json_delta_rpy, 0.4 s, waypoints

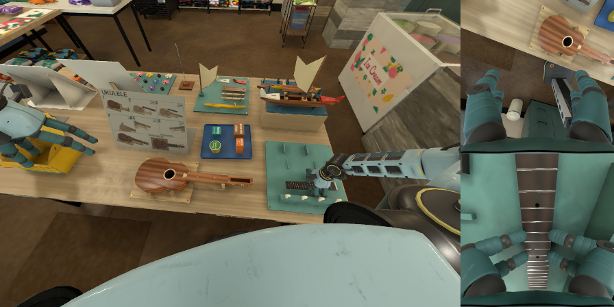R 268 -461 788, 0 0 -100, -96 28 0, 27, tips 19 -21 109, 19 22 109, -19 22 109, -19 -21 109. L 423 330 1182, 0 0 -100, 0 -100 0, 112, tips 19 66 131, 19 -66 131, -19 -66 131, -19 66 131. Base. Head -15 58. Camera 119 -18 1497, 51 -14 -85, -26 -97 0

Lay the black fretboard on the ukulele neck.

{"right": {"position": {"x": -0.2, "y": -0.1, "z": 13.2}, "grip": 0.10, "thumb": {"thumb_x": 0.0, "thumb_y": 3.2, "thumb_z": -1.5}, "index": {"index_x": 0.0, "index_y": -4.5, "index_z": -2.3}, "middle": {"middle_x": 0.0, "middle_y": -3.7, "middle_z": -2.0}, "ring": {"ring_x": 0.0, "ring_y": 4.4, "ring_z": -2.3}}, "left": {"position": {"x": 0.2, "y": -0.6, "z": 0.2}, "rotation": {"roll": 0.0, "pitch": -0.1, "yaw": 0.0}}, "base": {"forward": 0.1, "left": 0.1, "turn_left": 0.0}, "head": {"pan": 0.1, "tilt": -0.1}}
